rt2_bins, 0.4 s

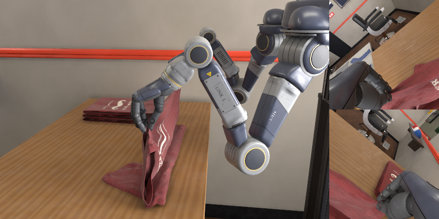R 465 -304 1027, 10 -1 -99, 99 -3 10, 0, tips 16 38 125, 21 51 126, 3 48 125, -13 47 122, -27 48 109. L 488 301 1027, 10 0 -100, -99 4 -10, 0, tips 15 -36 125, 22 -50 126, 4 -51 126, -13 -48 122, -28 -49 109. Base. Camera 339 1116 1309, 12 -95 -28, -99 -12 0

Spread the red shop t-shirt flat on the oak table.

0 145 128 110 130 129 126 255 128 128 128 128 128 128 128 128 128 128 128 128 128 128 128 146 127 111 129 131 128 255 128 128 128 128 128 128 128 128 128 128 128 128 128 128 128 128 128 128
